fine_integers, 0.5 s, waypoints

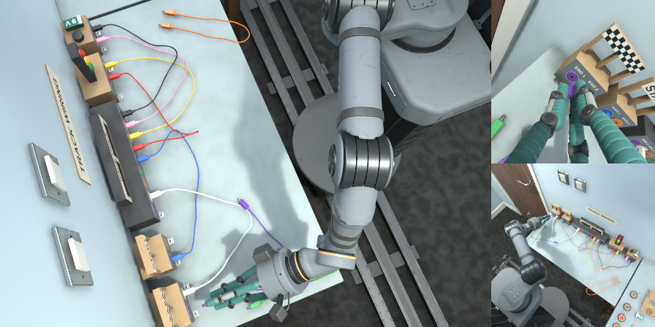R 650 362 76, 88 0 -47, 47 0 88, 14. Base. Camera 575 348 1078, -10 -25 -96, -93 37 0
65007,36227,7591,15571,15642,9339,1401,0,0,0

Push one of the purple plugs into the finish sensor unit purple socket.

66218,36148,4966,15579,15738,9426,17,1,4,0
